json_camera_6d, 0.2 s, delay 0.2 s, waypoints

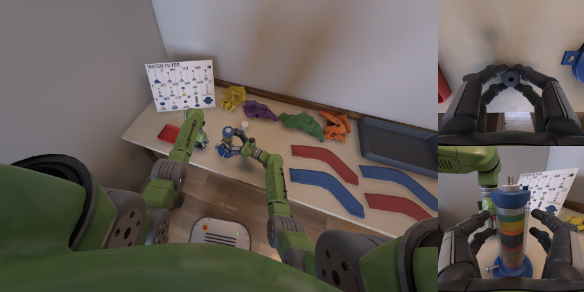R 50 -44 784, -82 -48 29, 57 -70 43, 69, tips 18 -43 147, 18 43 146, -18 43 146, -18 -43 146. L -116 -3 907, 0 53 85, 92 32 -20, 9, tips 19 12 146, 18 -13 145, -18 -12 145, -18 12 145. Base. Camera 786, 0 -52 -85
{"right": {"position": [0.050, -0.044, 0.784], "rotation": [0.001, -0.521, -0.854, 0.567, -0.703, 0.429], "gripper": 0.069, "thumb": [0.018, -0.043, 0.147], "index": [0.018, 0.043, 0.146], "middle": [-0.018, 0.043, 0.146], "ring": [-0.018, -0.043, 0.146]}, "left": {"position": [-0.116, -0.003, 0.907], "rotation": [0.382, -0.786, 0.485, 0.924, 0.323, -0.204], "gripper": 0.009, "thumb": [0.019, 0.012, 0.146], "index": [0.018, -0.013, 0.145], "middle": [-0.018, -0.012, 0.145], "ring": [-0.018, 0.012, 0.145]}, "base": [0.000, 0.000, 0.000]}

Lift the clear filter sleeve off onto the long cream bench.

{"right": {"position": [0.051, -0.044, 0.784], "rotation": [0.001, -0.521, -0.854, 0.570, -0.701, 0.428], "gripper": 0.064, "thumb": [0.018, -0.038, 0.147], "index": [0.018, 0.038, 0.146], "middle": [-0.018, 0.038, 0.146], "ring": [-0.018, -0.038, 0.146]}, "left": {"position": [-0.116, -0.003, 0.907], "rotation": [0.381, -0.786, 0.486, 0.925, 0.322, -0.204], "gripper": 0.000, "thumb": [0.019, 0.008, 0.145], "index": [0.019, -0.006, 0.143], "middle": [-0.017, -0.007, 0.143], "ring": [-0.017, 0.005, 0.143]}, "base": [0.000, 0.000, 0.000]}
